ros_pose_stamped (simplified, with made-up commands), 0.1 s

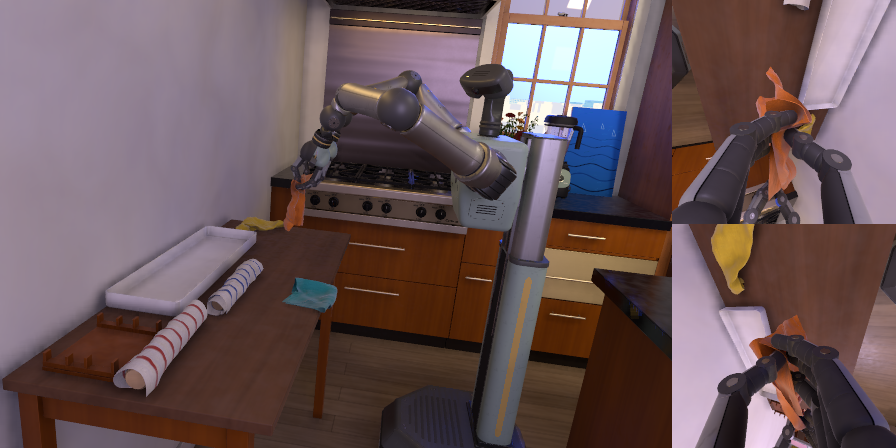R 620 -50 253, 37 20 -91, -93 7 -36, 0, tips 0 -7 145, 23 -5 144, 0 8 150, -23 -2 146. L 616 107 257, 38 -20 -90, 92 7 37, 0, tips 0 8 145, 23 5 144, 0 -9 149, -23 -23 145. Base. Camera 324 1575 545, 11 -96 -27, -99 -14 8
right_pose: {position: {x: 0.6195, y: -0.0497, z: 0.2525}, orientation: {x: -0.678, y: 0.703, z: -0.059, w: 0.206}}
right_gripper: {position: 0.0000}
right_thumb: {thumb_x: 0.0000, thumb_y: -0.0065, thumb_z: 0.1447}
right_index: {index_x: 0.0230, index_y: -0.0045, index_z: 0.1441}
right_middle: {middle_x: 0.0000, middle_y: 0.0084, middle_z: 0.1496}
right_ring: {ring_x: -0.0230, ring_y: -0.0024, ring_z: 0.1457}
left_pose: {position: {x: 0.6156, y: 0.1066, z: 0.2574}, orientation: {x: 0.678, y: 0.701, z: 0.062, w: 0.211}}
left_gripper: {position: 0.0000}
left_thumb: {thumb_x: 0.0000, thumb_y: 0.0081, thumb_z: 0.1450}
left_index: {index_x: 0.0230, index_y: 0.0050, index_z: 0.1442}
left_middle: {middle_x: 0.0000, middle_y: -0.0087, middle_z: 0.1492}
left_ring: {ring_x: -0.0230, ring_y: -0.0230, ring_z: 0.1452}
base: {forward: 0.0000, left: 0.0000, turn_left: 0.000}

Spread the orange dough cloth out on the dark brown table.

right_pose: {position: {x: 0.6275, y: -0.0522, z: 0.2508}, orientation: {x: -0.676, y: 0.705, z: -0.061, w: 0.205}}
right_gripper: {position: 0.0003}
right_thumb: {thumb_x: 0.0000, thumb_y: 0.0041, thumb_z: 0.1392}
right_index: {index_x: 0.0230, index_y: -0.0043, index_z: 0.1444}
right_middle: {middle_x: 0.0000, middle_y: -0.0052, middle_z: 0.1440}
right_ring: {ring_x: -0.0230, ring_y: -0.0054, ring_z: 0.1436}
left_pose: {position: {x: 0.6236, y: 0.1070, z: 0.2553}, orientation: {x: 0.679, y: 0.700, z: 0.065, w: 0.210}}
left_thumb: {thumb_x: 0.0000, thumb_y: -0.0022, thumb_z: 0.1394}
left_index: {index_x: 0.0230, index_y: 0.0054, index_z: 0.1441}
left_middle: {middle_x: 0.0000, middle_y: 0.0042, middle_z: 0.1434}
left_ring: {ring_x: -0.0230, ring_y: -0.0228, ring_z: 0.1452}
base: {forward: -0.0001, left: -0.0001, turn_left: 0.000}
